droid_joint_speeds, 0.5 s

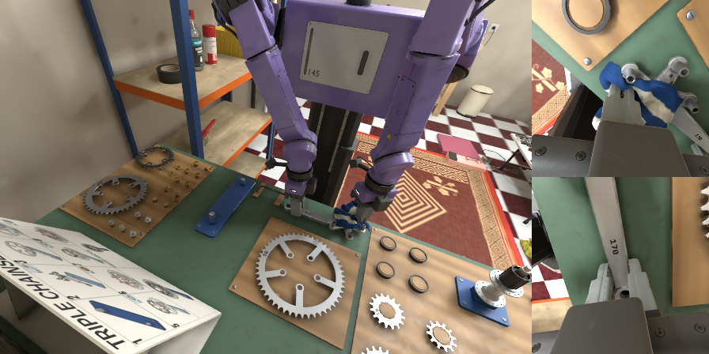R joints 114 -9 36 109 -70 -26 12, 343 10 11, -1 14 -99, 100 5 0, 21. L joints 131 -14 7 135 -40 8 89, 305 183 30, 0 0 -100, 63 -78 0, 3. Torso joints 817. Base. Camera 840 99 546, -70 -28 -65, -43 90 8

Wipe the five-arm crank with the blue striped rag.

[0.00, 0.00, 0.00, 0.00, 0.00, 0.00, 0.00, 1.00, -0.01, -0.01, -0.08, 0.07, -0.04, 0.12, -0.08, 0.95, 0.000, 0.000, 0.000, 0.000]
